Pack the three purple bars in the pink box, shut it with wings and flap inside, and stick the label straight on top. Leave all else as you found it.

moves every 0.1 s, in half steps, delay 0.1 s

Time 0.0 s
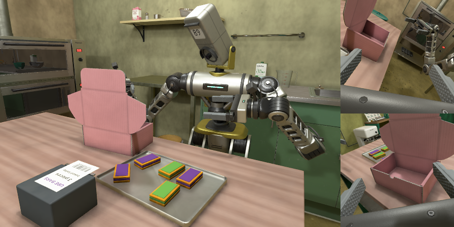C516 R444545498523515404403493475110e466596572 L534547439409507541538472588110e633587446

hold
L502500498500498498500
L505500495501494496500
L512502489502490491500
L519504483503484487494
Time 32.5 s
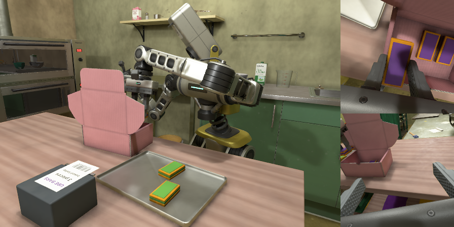C516 R428545539479516404402493521110e481596596 L470559447490598483410498543034e532520414

L485504505
L496500501500500500500
hold
hold
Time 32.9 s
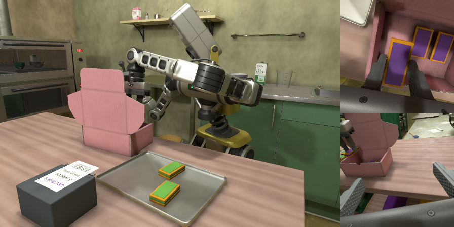C516 R428545539479516404402493520110e481596596 L466561449492598483410500544034e528520417

hold
hold
L500510500
L498524498
L500544498500502500500
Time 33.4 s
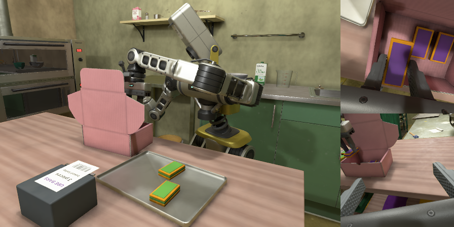C516 R429545539479515404402493520110e481596596 L466562449492598483410500544034e528521417

L500562498
L500572498
L500572500e500528492
L500558502
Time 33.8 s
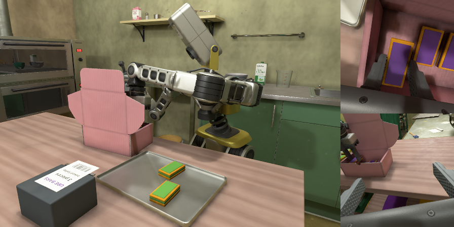C516 R428545539479515404402493520110e481596596 L466575448491598483411500545034e528527415

L500542502
L500532500
L500524500
L500512500
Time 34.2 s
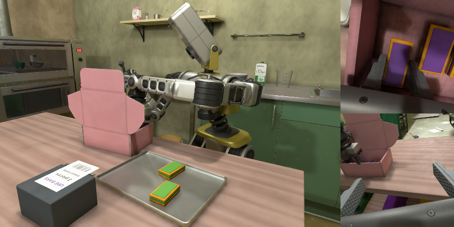C516 R428545539479515404402493520110e481596596 L466584448491598483411500545034e528531414

L500504500500500500514
L500500500
hold
hold
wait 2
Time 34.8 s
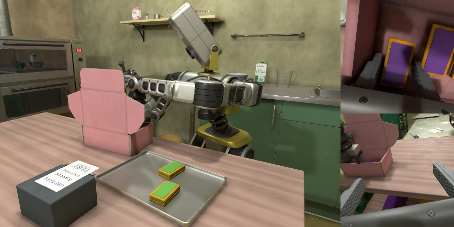C516 R429545539479515404402493520110e481596596 L466585448491598483411500545048e528532414

R497498488500496500500 L500488500
R494496473500492500492 L500472500
R489492449500486502500 L500448500
R486488429503478503487 L500428500
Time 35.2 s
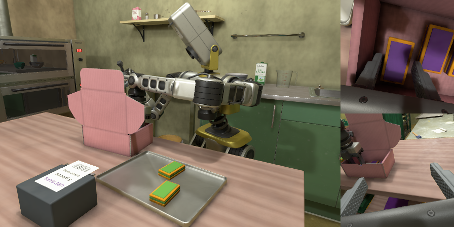C516 R428544535483516403402493516102e479595596 L466581449491598483411500545048e528530414

R487484413507472503500 L500414500500502502500
R487478407511472502488 L502414500500508502500
R491470406515474503500 L508434500499516506500
R496464411519476502489 L513456501498524511500
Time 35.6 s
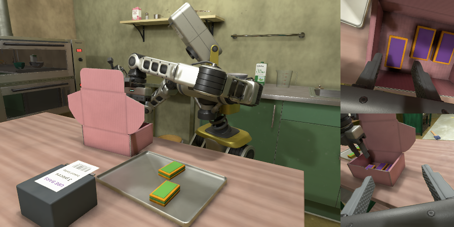C516 R425540517502521402401490496077e466585596 L466564449489598483413498549048e529522415

R503466430521482501500 L516470498499526513500
R505470450519490502500e452416498 L518476498500522510500
R505472460517494502500e460430486 L520478498502520508500
R506470462519494502490e458446468 L520478496499520506497
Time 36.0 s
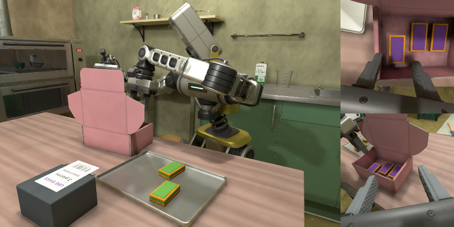C516 R426534503513535407402491483066e451565596 L470557449478597486423492563048e535520411

R508468463521496503500e452462441 L523478491499520506500
R512466462524496505500e449474419 L526478490499522506500
R516458460526498504492e447460403 L527476484499526506500
R519450457530498506500 L527474475498530509500
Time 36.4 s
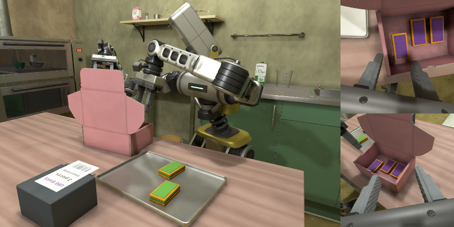C516 R428527495515551415403492478048e442556585 L475552447471595489435489575045e542519407

R521444456534500505493 L527472465497532507495
R523440458534502507500e478404411 L521472458497534505500e528504488
R524440460534504507497e492392428 L514476454495536505500e543508480
R524440462534504507500e507386439 L510478453495536505500
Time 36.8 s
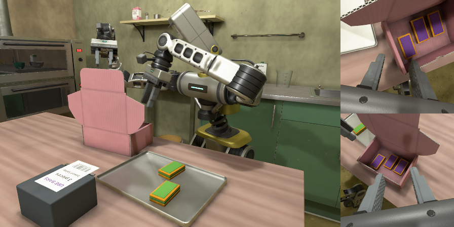C516 R432515486512571431403494476038e434540564 L480546439465594495455489589040e551521402

R525442466534506505500e519386440 L508476455493534504500
R522446468530506506500e529394446 L506476462492530502500
R517454474524504505500e533410456 L506478470494524501497
R512468481515502503500e526440470 L504484481497516503497
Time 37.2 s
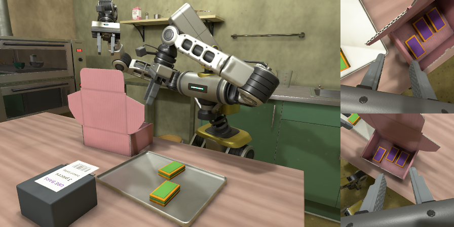C516 R437503478507586449402495479038e438516551 L482541430462593499478492597040e559522399

R506482490509502502500e516468482 L502492491497510503497
Re506486492 L500498498
hold
hold
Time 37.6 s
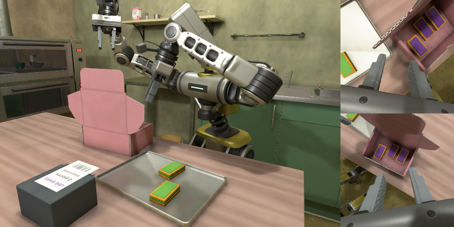C516 R438500477505589454402495479038e442507546 L482540428461592500484494599037e560522398

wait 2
B500500501
B500500506
B499500512
B499500519
